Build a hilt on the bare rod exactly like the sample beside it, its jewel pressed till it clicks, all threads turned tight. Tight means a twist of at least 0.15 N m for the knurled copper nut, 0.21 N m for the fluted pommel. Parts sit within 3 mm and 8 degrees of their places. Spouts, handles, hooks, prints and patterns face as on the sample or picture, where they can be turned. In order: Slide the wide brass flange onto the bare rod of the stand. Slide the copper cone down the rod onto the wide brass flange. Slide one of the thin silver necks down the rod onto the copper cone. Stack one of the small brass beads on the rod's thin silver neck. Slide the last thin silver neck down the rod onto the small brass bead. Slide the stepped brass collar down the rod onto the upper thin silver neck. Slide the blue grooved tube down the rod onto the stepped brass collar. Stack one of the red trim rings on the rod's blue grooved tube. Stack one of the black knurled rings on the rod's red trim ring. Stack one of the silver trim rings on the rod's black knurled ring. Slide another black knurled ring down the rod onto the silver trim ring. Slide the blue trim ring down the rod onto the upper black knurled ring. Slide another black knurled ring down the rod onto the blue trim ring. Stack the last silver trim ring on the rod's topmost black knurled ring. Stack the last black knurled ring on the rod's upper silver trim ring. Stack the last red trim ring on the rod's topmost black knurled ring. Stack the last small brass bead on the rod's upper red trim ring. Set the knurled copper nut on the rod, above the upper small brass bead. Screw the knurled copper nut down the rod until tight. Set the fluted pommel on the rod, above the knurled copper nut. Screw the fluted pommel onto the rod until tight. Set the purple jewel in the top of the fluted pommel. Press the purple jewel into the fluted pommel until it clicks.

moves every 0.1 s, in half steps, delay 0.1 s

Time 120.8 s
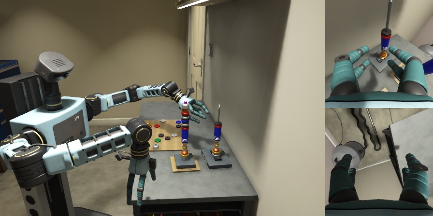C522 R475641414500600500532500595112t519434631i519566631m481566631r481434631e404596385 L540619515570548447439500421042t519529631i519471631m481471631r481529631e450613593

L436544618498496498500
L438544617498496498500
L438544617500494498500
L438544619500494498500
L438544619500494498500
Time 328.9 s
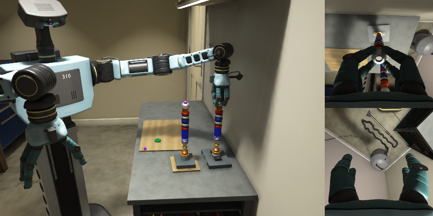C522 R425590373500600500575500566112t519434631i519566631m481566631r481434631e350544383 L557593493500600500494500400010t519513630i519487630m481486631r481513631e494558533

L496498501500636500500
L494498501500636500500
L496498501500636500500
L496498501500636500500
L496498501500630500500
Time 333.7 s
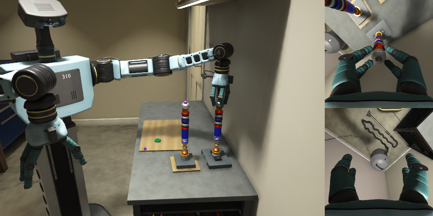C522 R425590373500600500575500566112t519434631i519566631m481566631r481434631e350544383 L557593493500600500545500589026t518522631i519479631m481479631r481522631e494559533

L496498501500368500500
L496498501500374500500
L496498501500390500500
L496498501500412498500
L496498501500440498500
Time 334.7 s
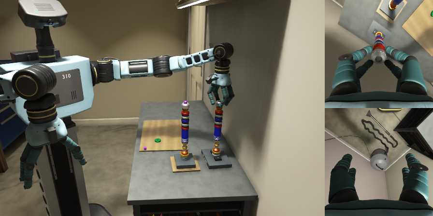C522 R425590373500600500575500566112t519434631i519566631m481566631r481434631e350544383 L557593493500600500440500580026t518522631i519479631m481479631r481522631e494560532

Lt500495500i500504500m500504500r500494500
L496498501500502500500
L496498501502500500500t500495500i500504500m500504500r500494500
Lt500495500i500504500m500504500r500494500
Lt500495500i500504500m500504500r500494500
L496498499500504498500t500495500i500504500m500504500r500499499
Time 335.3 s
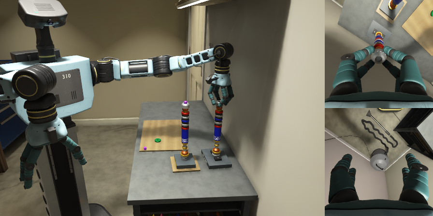C522 R425590373500600500575500566112t519434631i519566631m481566631r481434631e350544383 L557593493500600500441500580016t518516631i519483631m481483631r481515631e494560532

L496498499500520498500t500501500i500499500m500504500r500500499
L496498499500542500500t500497499i500504499m500503499r500494498
L496498501500568500500t500494497i500509497m500507497r500487496
L496498501500592500500i500508497m500505498r500489497
L496498501500612500500t500495498m500505498
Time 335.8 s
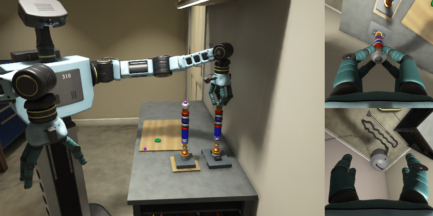C522 R425590373500600500575500567112t519434631i519566631m481566631r481434631e350544383 L557593493500600500458500591012t518513631i519485631m481486631r481513631e494560532

L496498499500626500500i500507497m500507497
L496498499500632500500t500495498i500508497m500508497r500490496
L496498499500636500500t500494498i500509497r500489496
L494498499502636500500
L494498499502636500500
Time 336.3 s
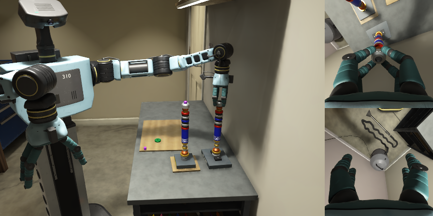C522 R426590373500600500575500567112t519434631i519566631m481566631r481434631e350544383 L557593493500600500543500590010t519513630i519486631m481486630r481513631e494559533

L494496499500636500500i500508497
L494496499500636500500
L494498501500636500500
L494498501502636500500
L494498501502636500500
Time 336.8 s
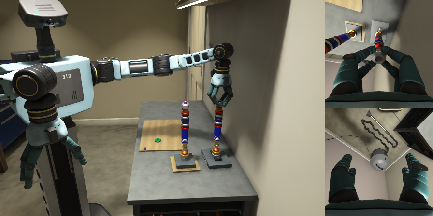C522 R426590373500600500575500566112t519434631i519566631m481566631r481434631e350544383 L557593493500600500599500514010t519512631i519486631m481487630r481512631e494559533

L494498501500636500500
L494498501500636500500
L494498501500636500500
L494498501500636500500
L494498501500636500500
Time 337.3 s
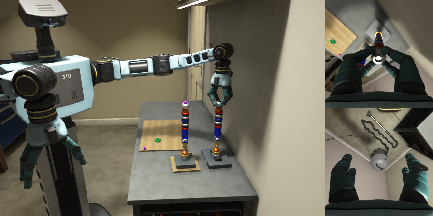C522 R425590373500600500575500566112t519434631i519566631m481566631r481434631e350544383 L557593493500600500566500425010t519512631i519486631m481487630r481512631e494559533

L494498501500636500500
L496498501500636498500
L496498501500636498500
L496498501500636498500
L496498501502638500500
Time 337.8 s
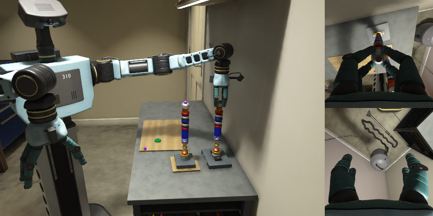C522 R425590373500600500575500566112t519434631i519566631m481566631r481434631e350544383 L557593493500600500475500403010t519512630i519486631m481487630r481512631e494558533

L496498501502638500500
L496498501502636500500
L496498501500634500500
L496498501500628500500
L496498501500620500500
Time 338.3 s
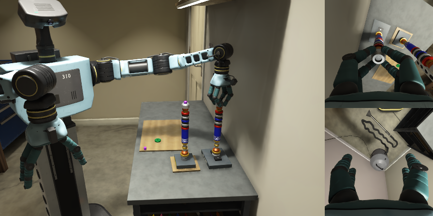C522 R425590373500600500575500567112t519434631i519566631m481566631r481434631e350544383 L557593493500600500405500468010t519512630i519486631m481486630r481512631e494558533

L496498501500600500500
L496498501500576500500
L496498501500546500500
hold
L496498501500508500500
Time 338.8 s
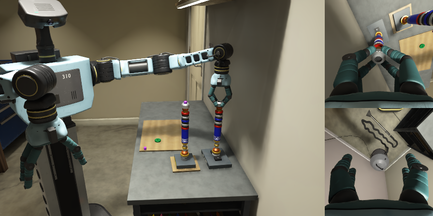C522 R425590373500600500575500567112t519434631i519566631m481566631r481434631e350544383 L557594493500600500406500534010t519512630i519486631m481486630r481512631e494558534

hold
hold
Lt499496499i501509497m501508497r501490496
Lt500498499i500504498m500504498r500495498
Lt500499500i500499500m500499500r500499500
Lt500502500i500498500m500498500r500502500
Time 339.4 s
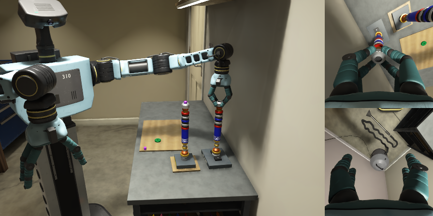C522 R425590373500600500575500566112t519434631i519566631m481566631r481434631e350544383 L557594493500600500407500537012t519513631i519485631m481485630r481513631e494558534

Lt500504500i500496500m500496500r500504500
L498498498t500508500i500494500m500493500r500509500
Lt500509500i500493500m500492500r500510499
Lt500505500i500495500m500495500
Li500499500m500499500r500502499
L496498501500490500500r500499500
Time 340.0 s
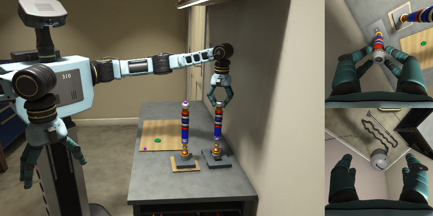C522 R425590373500600500575500566112t519434631i519566631m481566631r481434631e350544383 L557594493500600500407500537028t519522631i519478631m481478631r481522631e494558533

L496498501500472500500
L496498501500446500500
L496498501500420500500
L496498501500398500500
L496498501500382498500
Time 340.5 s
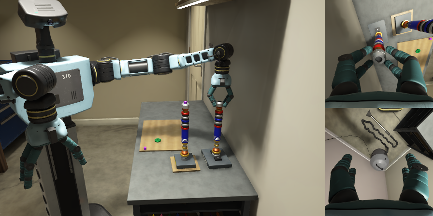C522 R425590373500600500575500566112t519434631i519566631m481566631r481434631e350544383 L557593493500600500401500512027t519522631i519478631m481478631r481521631e494558533

L496498501500370498500
L496498501500366498500e500496498
L496498501500364500500
L496498501498364500500
L496498501500364500500
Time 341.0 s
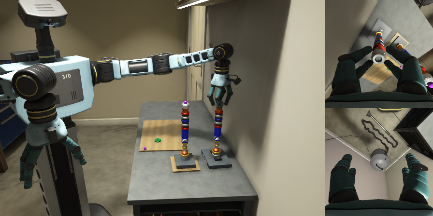C522 R425590373500600500575500566112t519434631i519566631m481566631r481434631e350544383 L557594493500600500429500429027t519522631i519478631m481478631r481521631e494558533

L496498501500364500500
L496498501500364500500
L496498501500364498500
L496498501500364498500
L496498501500364500500
